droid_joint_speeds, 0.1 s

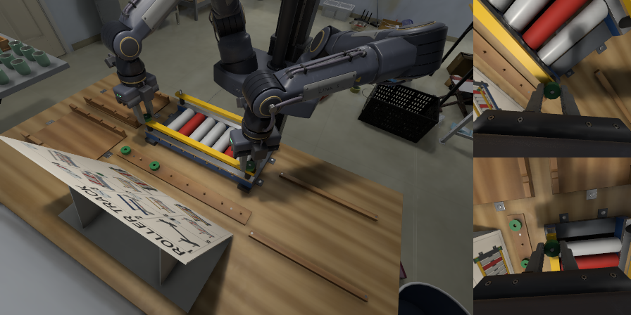R joints -34 54 -53 82 24 59 74, 549 -199 910, 0 0 -100, -100 1 0, 27. L joints 24 56 55 83 -64 79 -90, 540 162 909, 0 0 -100, -72 70 0, 28. Torso joints 506. Camera 878 279 1372, -57 -27 -77, -50 86 7

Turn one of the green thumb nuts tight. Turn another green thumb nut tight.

[-0.06, 0.08, -0.15, -0.01, 0.15, 0.06, 0.60, 1.00, 0.00, 0.00, 0.00, 0.00, 0.00, 0.00, 0.00, 1.00, 0.000]
